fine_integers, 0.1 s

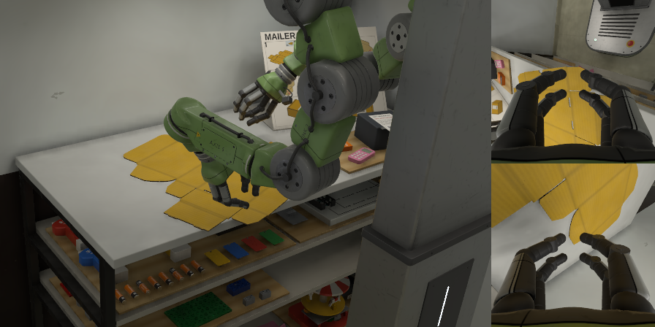R 648 -165 91, 31 57 -76, 1 80 61, 20, tips 18 -18 146, 18 18 146, -18 18 146, -18 -18 146. L 313 97 72, -13 -57 -81, -16 82 -55, 20, tips 18 18 147, 18 -18 147, -18 -18 147, -18 18 147. Base. Camera -691 956 826, 68 -58 -45, -62 -78 8
64818,-16512,9147,1572,26898,9045,2008,1842,-1802,14632,1842,1807,14649,-1842,1805,14649,-1842,-1820,14650,31283,9684,7216,1657,-28290,8752,2044,1843,1820,14658,1842,-1824,14654,-1842,-1824,14654,-1842,1826,14654,0,0,0

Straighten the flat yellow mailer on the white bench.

64088,-16683,5795,113,27739,8092,2025,1842,-1789,14594,1842,1831,14657,-1842,1831,14658,-1842,-1848,14659,30978,10446,4230,1009,-28113,7763,2061,1843,1819,14660,1842,-1808,14676,-1842,-1807,14676,-1842,1805,14675,-6,-1,0
